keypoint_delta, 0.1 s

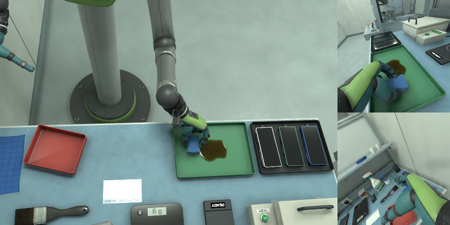R -343 715 410, 66 45 -61, -70 7 -71, 96, tips 15 -12 123, 21 106 124, 4 106 125, -13 107 122, -28 104 102. L 195 1000 360, 4 88 -46, -100 0 -8, 29, tips 15 -23 124, 24 -67 125, 7 -68 126, -10 -41 64, -22 -39 58. Camera 1878, 9 90 43, 99 -10 0

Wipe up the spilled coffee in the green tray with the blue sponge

R500500500 L518501502515500501485500498t500496500i500502500m500502499r500500500l500500499
